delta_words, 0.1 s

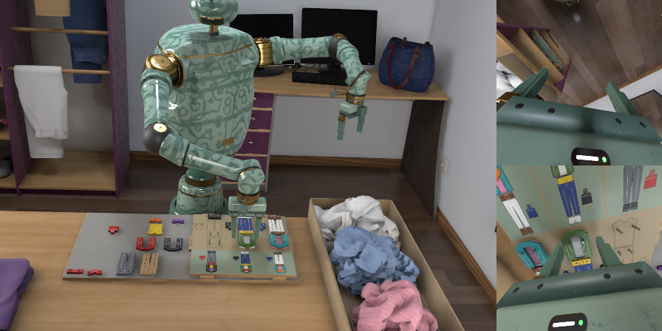R 46 977 1535, -1 100 0, -100 -1 -5, 61. L 422 804 1985, 0 100 0, 71 0 71, 110. Base. Camera 1042, 2 43 90, 100 -6 0

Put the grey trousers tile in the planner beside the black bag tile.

R left 45 up 11 near 18 close 6 L left 1 tipaway 0 B500500500
